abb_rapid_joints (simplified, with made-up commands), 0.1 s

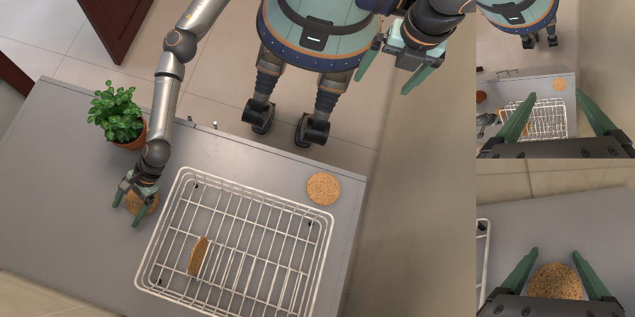R joints 72 22 -75 35 37 -46 -127, 752 -349 851, 68 -29 -68, -40 -92 0, 70. L joints 148 26 -112 79 -41 107 -130, 383 146 1231, 0 0 -100, 0 100 0, 80. Torso joints 308. Camera 791 -9 1789, -30 -10 -95, -32 95 0
T_ROB_R: MoveAbsJ [72.4,21.8,-75.3,34.9,37.4,-45.9,-126.6], v10, fine, tool0;
T_ROB_R: g_MoveTo 70.1;
T_ROB_L: MoveAbsJ [148.1,25.8,-112.0,78.8,-41.0,106.8,-129.9], v10, fine, tool0;
T_ROB_L: g_MoveTo 80.0;
Set_torso [307.8];

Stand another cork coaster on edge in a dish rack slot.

T_ROB_R: MoveAbsJ [71.0,22.2,-75.6,35.7,36.1,-45.1,-124.9], v100, fine, tool0;
